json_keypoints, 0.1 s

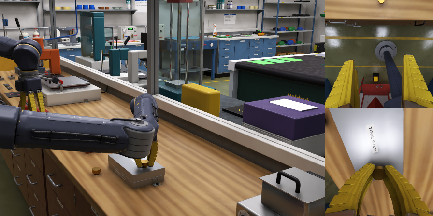R 640 -446 74, 0 0 -100, 62 -79 0, 22. L 438 -89 278, 0 0 -100, -48 -88 0, 110. Camera -611 -1056 682, 89 38 -26, 39 -92 1
{"right": {"points": [640.2, -445.4, 194.3, 627.2, -428.9, 74.3, 653.3, -462.4, 74.4]}, "left": {"points": [437.8, -88.7, 398.0, 406.4, -145.8, 278.0, 469.2, -31.8, 277.9]}}

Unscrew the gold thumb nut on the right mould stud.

{"right": {"points": [640.6, -444.7, 193.2, 630.7, -440.7, 73.2, 650.6, -449.1, 73.2]}, "left": {"points": [438.1, -88.8, 397.9, 406.6, -145.9, 277.9, 469.4, -31.8, 277.8]}}
